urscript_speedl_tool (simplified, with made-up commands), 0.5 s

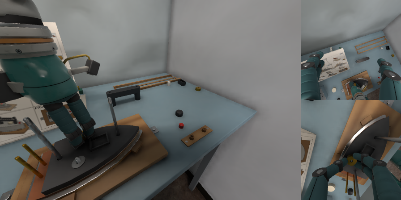R -150 164 136, 0 100 0, 86 0 -52, 12, tips 0 -15 144, 12 13 146, -12 14 146. L -241 -175 312, -1 86 51, 99 -6 13, 126, tips 0 75 145, 12 -74 147, -12 -74 147. Base. Head -8 32. Camera 227, 0 53 85, 100 0 0

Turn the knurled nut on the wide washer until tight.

right: speedl(in_tool([-0.001, 0.001, -0.007, 0.01, -0.02, -0.04]), a=5)
right: rq_move(230)
right: set_thumb([0.000, -0.065, 0.038])
right: set_index([0.000, 0.049, 0.024])
right: set_middle([0.000, 0.056, 0.027])
left: speedl(in_tool([0.000, 0.000, 0.000, 0.00, 0.00, 0.00]), a=5)
left: rq_move(0)
left: set_thumb([0.000, 0.000, 0.000])
left: set_index([0.000, 0.000, 0.000])
left: set_middle([0.000, 0.000, 0.000])
set_base([0.000, 0.000, 0.000])
set_head([0.00, 0.00])
